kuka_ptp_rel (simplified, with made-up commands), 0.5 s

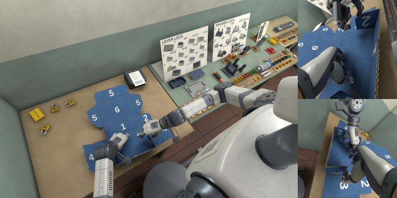R joints 33 33 -80 118 19 -50 34, 351 37 61, 2 14 -99, 58 80 13, 28, tips 16 17 107, 16 77 108, 6 44 74, -10 40 66, -21 39 59. L joints 11 41 -39 101 63 -54 -41, 416 157 -1, -3 -1 -100, -37 93 0, 28, tips 16 -17 106, 16 -77 107, 6 -44 74, -10 -40 66, -21 -39 60. Torso joints 798. Base. Camera 197 306 934, 32 -43 -84, -67 -73 12

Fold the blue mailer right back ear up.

R: PTP_REL {A1 10.00, A2 15.21, A3 -6.43, A4 -5.68, A5 14.23, A6 30.66, A7 -19.49}
R: GRIP(27.8)
L: PTP_REL {A1 -0.03, A2 0.03, A3 0.02, A4 -0.01, A5 0.06, A6 0.03, A7 -0.07}
L: GRIP(31.2)
